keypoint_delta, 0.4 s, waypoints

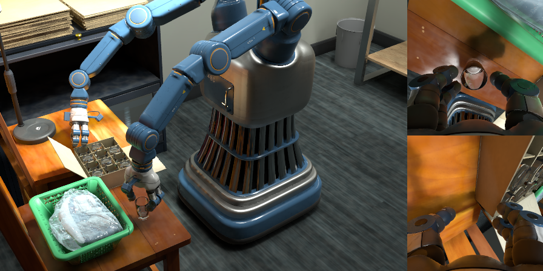R -452 1022 1471, -2 77 -64, 43 -58 -70, 61, tips 0 -42 116, 14 42 117, -15 40 117. L -190 1012 1151, -7 100 -6, -90 -4 43, 47, tips 0 35 116, 15 -35 118, -15 -35 118. Camera 1523, 0 56 83, 100 0 0

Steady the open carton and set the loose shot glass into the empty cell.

R500501499502498499498503505t500500500i501498501m500500500 L500499500514500492484499507t500491500i500509500m500509500
